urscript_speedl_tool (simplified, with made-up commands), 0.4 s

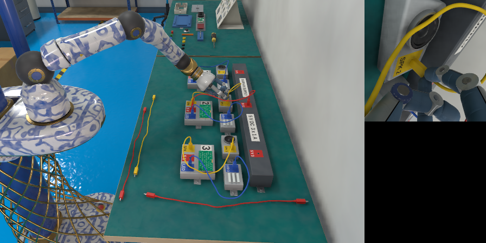R 179 716 1114, 77 59 -25, 56 -81 -17, 14, tips 0 29 102, 7 4 145, -7 3 145. Base. Camera 780, -1 61 80, 100 2 0

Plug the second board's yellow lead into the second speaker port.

speedl(in_tool([0.000, 0.000, 0.000, 0.00, 0.00, 0.00]), a=5)
rq_move(202)
set_thumb([0.000, 0.000, 0.003])
set_index([0.064, 0.026, 0.016])
set_middle([-0.062, 0.027, 0.016])
set_base([0.000, 0.000, 0.000])
